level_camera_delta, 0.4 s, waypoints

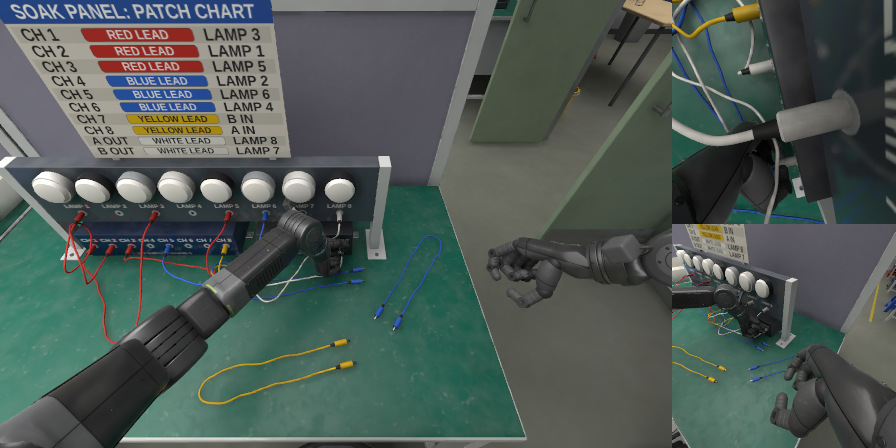R 274 457 276, -47 86 -20, -31 6 95, 10, tips 17 29 106, 18 64 107, 6 43 74, -10 40 66, -21 39 59. L 22 646 501, 77 46 43, 46 -88 12, 0, tips 14 -36 106, 18 -57 107, 7 -44 66, -10 -43 58, -22 -42 52. Base. Head 0 47. Camera 1485, 0 73 68, 100 0 0

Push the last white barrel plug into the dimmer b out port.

R500500501500500500497t500503500i500496500m500500499r500501499l500500499 L481487475499501503517t503512501i499490501m500500507r500502508l501502505 B500500500
